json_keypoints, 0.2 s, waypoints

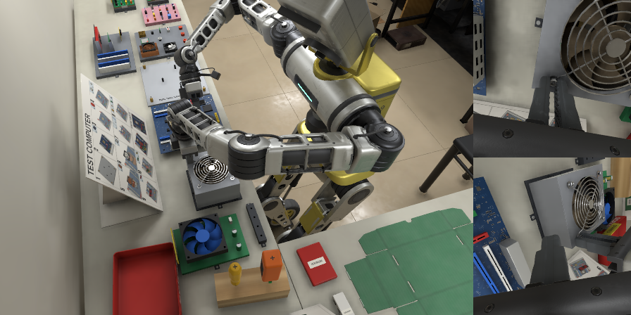R 345 -224 145, 7 70 -71, 8 70 71, 0. L 419 -117 105, 0 -1 -100, 11 99 0, 8. Base. Camera 533 565 996, -23 -56 -80, -92 38 -1
{"right": {"points": [336.2, -307.9, 229.9, 344.4, -230.6, 138.0, 345.9, -216.5, 152.1]}, "left": {"points": [418.8, -116.1, 224.8, 420.7, -102.9, 104.8, 417.6, -130.5, 104.9]}, "base": [0.0, 0.0, 0.000]}

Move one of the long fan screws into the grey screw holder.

{"left": {"points": [418.8, -116.0, 237.8, 420.3, -106.6, 117.8, 418.1, -126.8, 117.9]}}
